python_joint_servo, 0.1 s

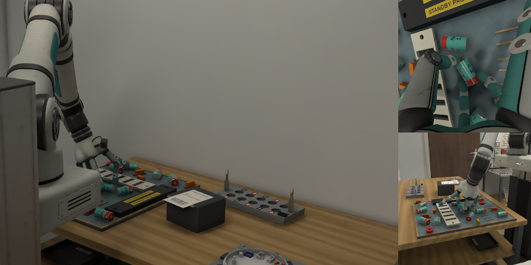R joints -31 51 91 -35 53 -49, 591 185 36, 12 -46 -88, -23 85 -47, 44, tips 0 -27 146, 112 -36 130, 19 24 147, -20 24 147, -111 -36 131. Torso joints 739. Base. Camera -782 -792 644, 87 43 -26, 45 -89 4
arm.servo_j([-0.537, 0.882, 1.583, -0.606, 0.917, -0.860])
arm.gripper.move(0.044)
arm.move_thumb(0.000, -0.027, 0.146)
arm.move_index(0.112, -0.036, 0.130)
arm.move_middle(0.019, 0.024, 0.147)
arm.move_ring(-0.020, 0.024, 0.147)
arm.move_little(-0.111, -0.036, 0.131)
torso.move(0.739)
base.move(0.000, 0.000, 0.000)

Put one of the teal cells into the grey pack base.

arm.servo_j([-0.538, 0.871, 1.588, -0.603, 0.923, -0.863])
arm.gripper.move(0.027)
arm.move_thumb(0.000, -0.025, 0.145)
arm.move_index(0.107, -0.035, 0.134)
arm.move_middle(0.016, 0.022, 0.145)
arm.move_ring(-0.017, 0.023, 0.145)
arm.move_little(-0.107, -0.035, 0.134)
